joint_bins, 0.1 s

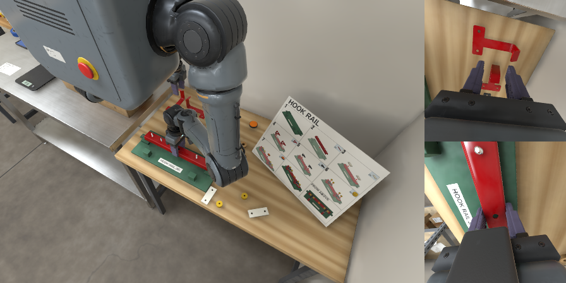R joints -10 16 -56 94 -21 -77 -12, 138 -17 38, -9 0 -100, 100 0 -9, 40. L joints -2 1 -11 92 -22 -89 -56, 400 150 114, 0 0 -100, 100 3 0, 42. Torso joints 714. Base. Camera -300 -445 917, 51 30 -81, 50 -87 -1

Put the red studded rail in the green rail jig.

134 132 117 129 135 130 132 0 128 128 128 128 128 128 128 115 128 128 128 128
